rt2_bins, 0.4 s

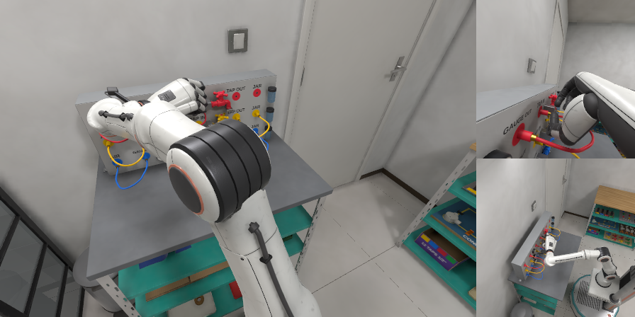R 740 -28 250, 55 -55 -63, -7 -78 63, 6, tips 24 46 155, 25 87 157, 8 62 105, -14 57 94, -30 55 85. Base. Head -23 38. Camera 21 123 586, 72 -31 -62, -40 -92 0

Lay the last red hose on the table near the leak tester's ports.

0 129 127 127 126 128 128 243 128 128 128 128 128 128 128 128 128 128 128 128 128 128 128 128 128 128 128 128
